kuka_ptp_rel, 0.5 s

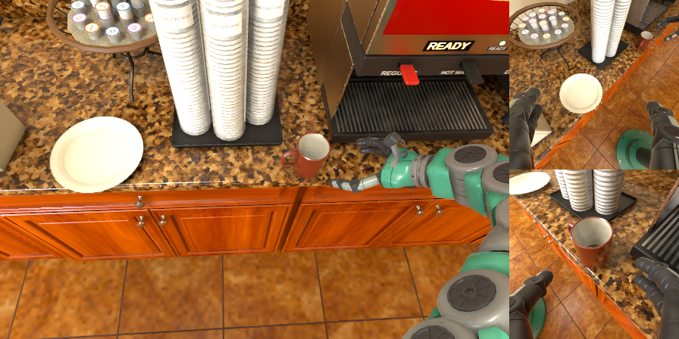R joints -20 17 23 8 23 30 -5, 781 -126 109, 17 74 -66, 97 -23 0, 103, tips 0 -61 145, 12 59 146, -12 59 146. L joints 34 -3 18 21 1 27 33, 417 446 376, 65 -23 -72, -35 -94 -1, 126, tips 0 75 145, 12 -74 147, -12 -74 147. Camera 345 -68 731, 46 18 -87, 42 -91 4

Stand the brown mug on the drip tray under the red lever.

R: PTP_REL {A1 -1.96, A2 0.47, A3 2.42, A4 0.79, A5 4.87, A6 -0.87, A7 -5.08}
R: GRIP(90.3)
R: SET_thumb({thumb_x 0.0, thumb_y 7.1, thumb_z 0.0})
R: SET_index({index_x 0.0, index_y -6.1, index_z 0.1})
R: SET_middle({middle_x 0.0, middle_y -6.1, middle_z 0.1})
